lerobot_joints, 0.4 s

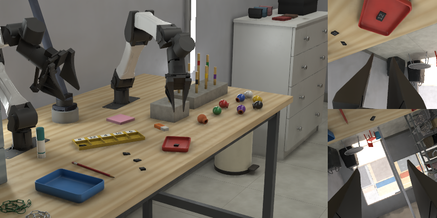R joints -19 -56 130 51 66 -2, 255 -294 210, 84 15 -53, -4 98 21, 75. L joints 35 37 61 48 78 -19, 486 -22 121, 34 -49 -80, 84 55 2, 28. Camera 1250 -1555 635, -45 84 -29, 88 47 0
{"right_j1.pos": -18.6, "right_j2.pos": -56.0, "right_j3.pos": 129.9, "right_j4.pos": 51.2, "right_j5.pos": 65.9, "right_j6.pos": -1.9, "right_grip.pos": 100, "left_j1.pos": 34.8, "left_j2.pos": 36.7, "left_j3.pos": 60.8, "left_j4.pos": 47.5, "left_j5.pos": 78.0, "left_j6.pos": -18.8, "left_grip.pos": 37}

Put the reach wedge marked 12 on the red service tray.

{"done": true}
